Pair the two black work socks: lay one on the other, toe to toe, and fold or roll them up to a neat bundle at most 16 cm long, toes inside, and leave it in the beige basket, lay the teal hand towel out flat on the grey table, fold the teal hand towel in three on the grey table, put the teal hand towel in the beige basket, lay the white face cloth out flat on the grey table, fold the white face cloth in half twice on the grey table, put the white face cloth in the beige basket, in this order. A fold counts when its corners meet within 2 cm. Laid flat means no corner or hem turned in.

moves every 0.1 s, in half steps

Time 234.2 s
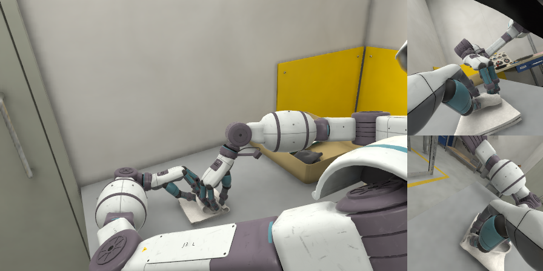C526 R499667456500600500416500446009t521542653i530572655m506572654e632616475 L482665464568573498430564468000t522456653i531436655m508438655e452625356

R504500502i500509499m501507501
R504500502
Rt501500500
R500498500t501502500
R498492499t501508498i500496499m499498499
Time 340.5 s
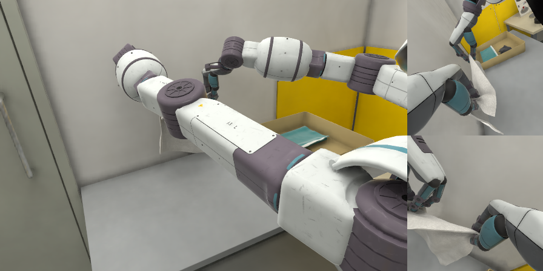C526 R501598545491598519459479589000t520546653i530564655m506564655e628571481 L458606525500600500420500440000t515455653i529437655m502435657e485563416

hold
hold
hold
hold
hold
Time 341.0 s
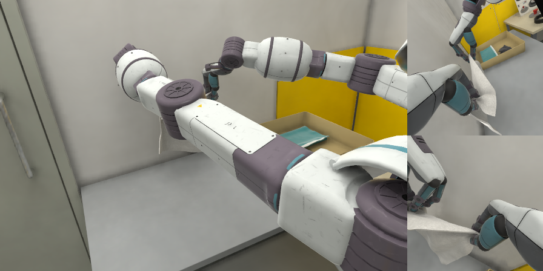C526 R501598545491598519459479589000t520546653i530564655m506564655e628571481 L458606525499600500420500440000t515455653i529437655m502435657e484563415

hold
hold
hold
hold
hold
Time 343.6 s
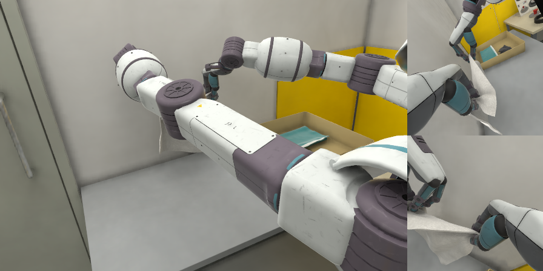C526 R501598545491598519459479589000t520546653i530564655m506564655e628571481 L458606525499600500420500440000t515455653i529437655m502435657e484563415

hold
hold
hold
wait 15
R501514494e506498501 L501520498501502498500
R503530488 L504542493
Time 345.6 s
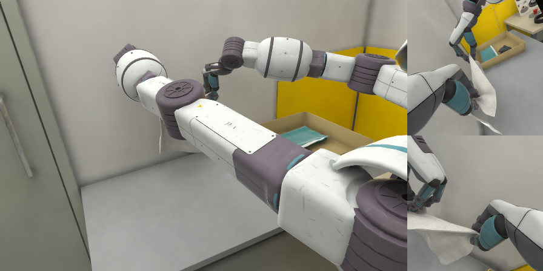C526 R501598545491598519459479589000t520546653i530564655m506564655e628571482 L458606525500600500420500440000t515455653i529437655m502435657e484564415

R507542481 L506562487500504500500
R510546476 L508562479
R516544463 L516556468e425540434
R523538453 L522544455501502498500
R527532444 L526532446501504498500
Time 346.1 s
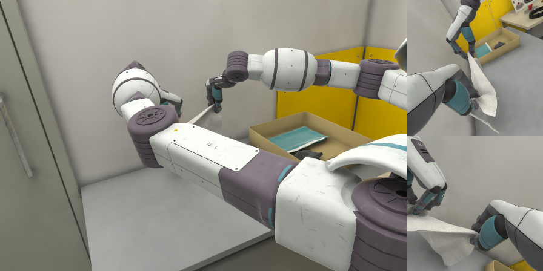C526 R505610538491598519459479589000t520546653i530564655m506564655e634576483 L461621519499600500419499442000t515455653i529437655m502435657e467575400

R529532441 L528532443501504498500
R528530443e536512504 L526528442501504498500
R525532443e530508503 L525530443499506497500e455522433
R525532443e528510502 L525528445e462516441
R525534443 L524528447499504497500e466514441
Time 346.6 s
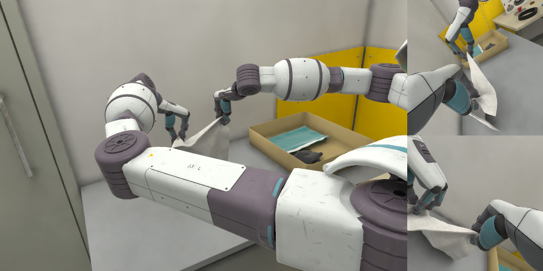C526 R511618523491598519459478589000t520546653i530564655m506564655e643580483 L468629505499600500417499445000t515455653i529437655m502435657e454581383

R527536444 L524532447501504498500
R526538446 L523534449501504498500
R526540448 L522534451499504497500
R525542450e521518499 L521536452499504497500
R523542449e521516499 L523538453499504497500
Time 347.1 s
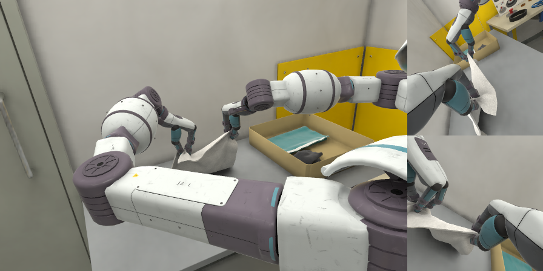C526 R518628509491598519459478589000t520546653i530564655m506564655e650586483 L474637492499600500415500447000t515455653i529437655m502435657e447586370

R523544449e519520498 L523536453500504500500
R525544450e517524497 L520538454500504500500
R524544451503500499500e515524496 L521536457501504498500
R522546451e515528496 L519540456499504497500
R522550451502500501500e513528495 L519540456
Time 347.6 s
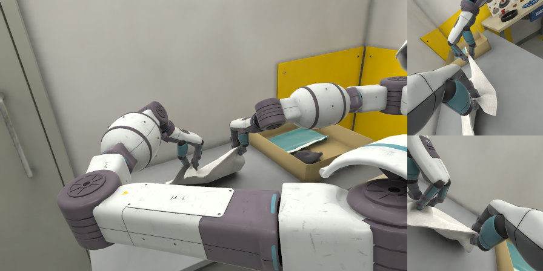C526 R523638498490597520459477588000t520546653i530564655m506564655e654592482 L479646481500600500414500450000t515455653i529437655m502435657e443590360

R524548451e513528495 L518542458498504499500
R524548451502500501500e512530495 L520540459500504500500
R523548453504500502500e510532494 L519540460500504500500
R521550452504500502500e508532493 L518540460498504499500
R521550452504500502500e506532492 L518542460499504497500
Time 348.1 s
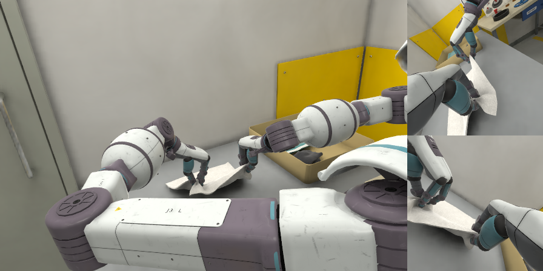C526 R529651485489597523459474588000t520546653i530564655m506564655e658600481 L484657470499600500412499452000t515455653i529437655m502435657e441594351

R520552454504500502500e504534491 L519540460501504498500
R522554455506500501500e504536491 L517542461500504500500
R519552456506500501500e504538491 L517538466500504500500
R518548462e503534490 L514536471
R514544467502500501500e502530492 L510532476
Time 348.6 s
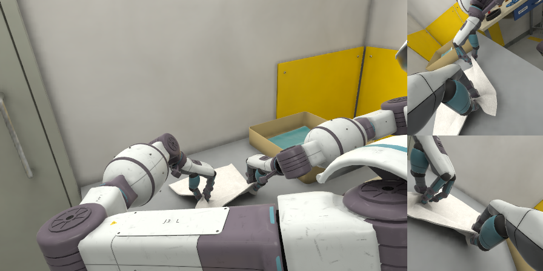C526 R534664474487595527460470586000t520546653i530564655m506564655e659609479 L489667460500600500411500455000t515455653i529437655m502435657e439597344

R509526482e500516496 L507518486
R504512493e499508497 L503508495
R500500500 L500500500
hold
hold
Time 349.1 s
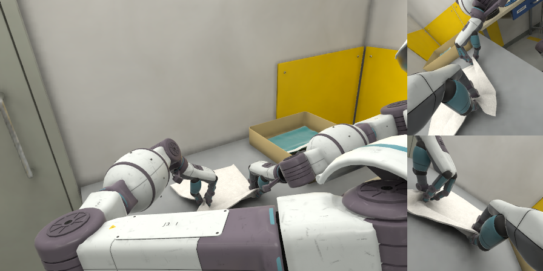C526 R535668471487595528460469586000t520546653i530564655m506564655e659611478 L490670458500600500411500455000t515455653i529437655m502435657e439598343

hold
hold
hold
hold
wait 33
R501500498t505530488i498480491m500492495 L498500499t509469488i499520491m505512493
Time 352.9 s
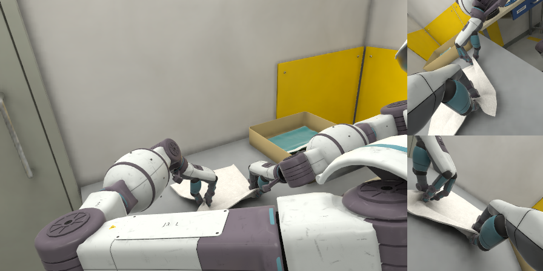C526 R535668471487595528460469586000t520546653i530564655m506564655e659611478 L489670458500600500411500455000t515455653i529437655m502435657e439598343

Rt503511495i499501498m500506498 L496500498t507490496i500501499m503497497
R502500496t501487500i499519500m500521500 L495500497t506514500i500481501m501479498
R502500496t501478501i499525500m500526501 L495500497t505524500i499472499m501477498
R502500496t501474501i499525499m500522500 L495500497t505527501i499472498m502480498
R502500496t500486500i500513499m500510500 L495502497t501516500i500482498m502487499
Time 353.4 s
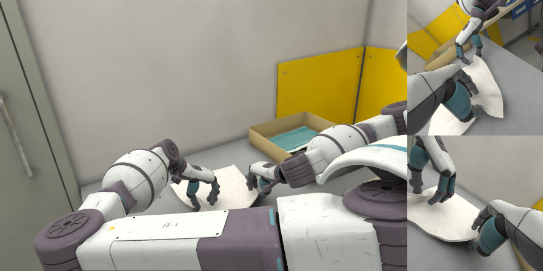C526 R536668471487595528460469586039t521529653i530587655m506589655e659612478 L488669458500600500411500455041t521473653i529412655m505412654e439598342

R502500496t500496500m500502500 L495502497t500505500i500494500m500494500
R502500496t500501500 L495500497t500499501i500500501
R502500496 L495500497
R503500495i500499501 L495500497t500499500
L495500497
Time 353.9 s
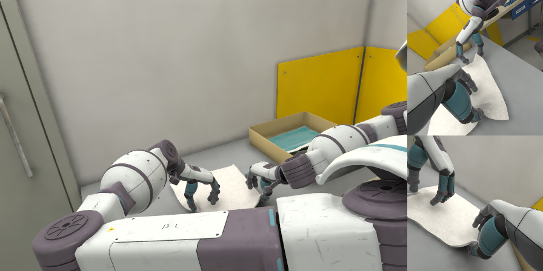C526 R536668470487595528460469586046t522525653i530591654m506591655e660612478 L487670457500600500411500455051t522478654i529406655m505406654e439598341

R502500496 L493500496
R502500496 L493500496
R503500495 L493500496
R504500491496500498500 L487500494
R507498486493500496500e499494502 L479500488
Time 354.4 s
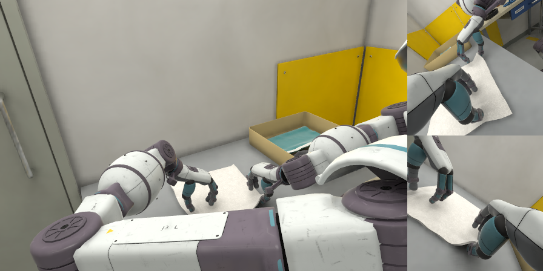C526 R537668468487595527460470586045t522525653i530590655m506591655e660612478 L485670456500600500411500455051t522478653i529406655m505406654e439598340

R510498480487500494500e501490503 L469500482
R512496475482500491500e501490503 L462500477
R515492474477500489500e503490504 L459496475
R514484476475500488500e502484505 L460484476e493484474
R509454487478500489500e500470509 L469452485e494474479
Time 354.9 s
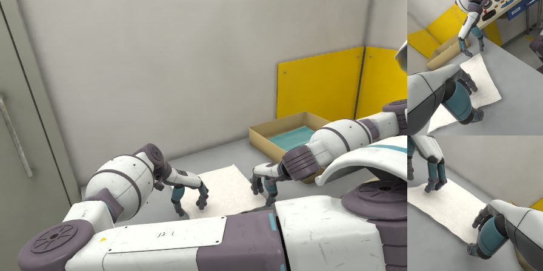C526 R540666462495599511458487590045t522525653i530590655m506591655e660610478 L476669451500600500411500455051t522478653i529406655m505406654e437596333

R502430501480500490500t500498500i500502500m500501500e497456512 L480424495500496500500e494468486
R491432522486500493500i500503500m500502500e495456511 L489428513500484500500
R484456541489502495500t500498500e496468509 L489452528497470501500
R480478555e497480505 L488478539498462499500
R478494558e496488503 L488492543500460500500
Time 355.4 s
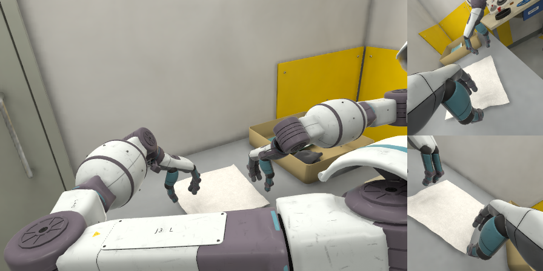C526 R538654467500600500458500591049t521523653i530593655m506593655e659601481 L472655455500600499420500440051t522478653i529406655m505406654e436590332

R478498558 L489498541502460501500
R480500555 L489498541502460501500
R481500553 L489498541502460501500
R480500555e493494501 L488500543502458501500
R480500555502502501500e492492503 L491500542502458501500
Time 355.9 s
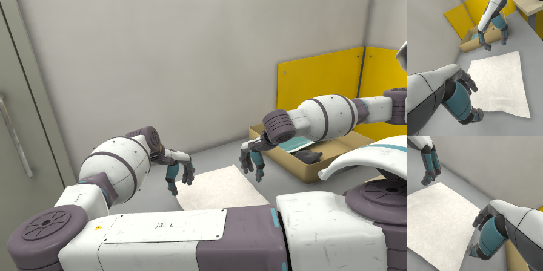C526 R533654481501600500459501591049t521523653i530593655m506593655e658600481 L469654465500600499446499416051t522478653i529406655m505406654e437589335

R480500555e490492502 L489500541502460501500
R481502553e490496502 L489498541502460501500
R479500557e488496501 L488498543502460501500
R480502555e488498501 L491500542502460501500
R479500557499502502500e488496501 L490498544502460501500
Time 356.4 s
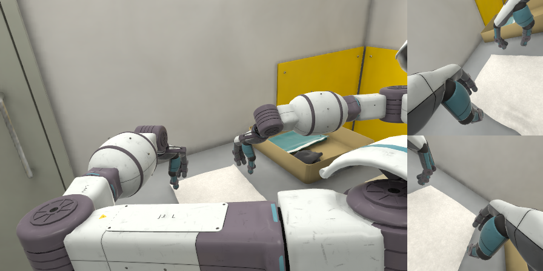C526 R528654495501600500459500591049t521523653i530593655m506593655e655598481 L466654476501600499478499402051t522478653i529406655m505406654e437587340

R480500555 L489500541502458501500
R480498555 L489500541502458501500
R480498555 L489500541501460503500
R480500555 L491500542501460503500e510498543
R480502555502502501500 L492500543501460503500e512498548
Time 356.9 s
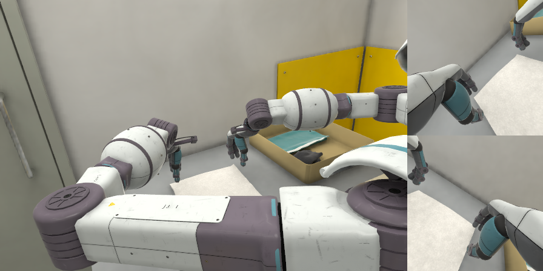C526 R523654509500600499460501592049t521523653i530593655m506593655e650598482 L463654486501600500514500401051t522478653i529406655m505406654e439587349

R479500552 L491500542501460503500e513500546
R482500545 L490500535499466502500
R487498536e487492500 L493498528500474500500
R493500519 L496500513502484501500
L500500504
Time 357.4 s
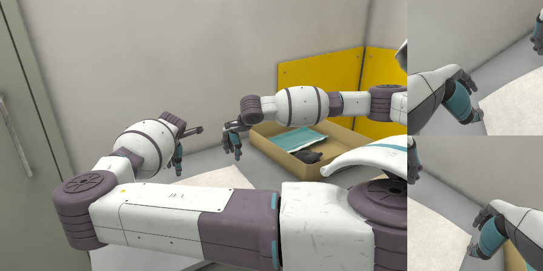C526 R519653520500600499461501592049t521523653i530593655m506593655e645597482 L461654495501600500539500408051t522478653i529406655m505406654e442587358

hold
L500500500499500502500
L500500500
hold
R499510502 L499510502
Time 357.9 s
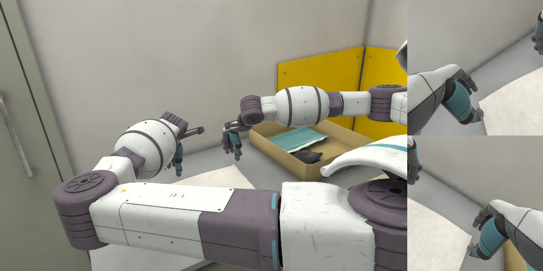C526 R519654519500600500461500592049t521523653i530593655m506593655e646597482 L461654494500600500540500408051t522478653i529406655m505406654e442588358

R496526505 L502528505
R489544508500498500500 L504552511500498500500
R488558512 L505568513
R491562509500498500500e489526495 L503570512500498500500
R496560505e494522495 L502562505e506522510
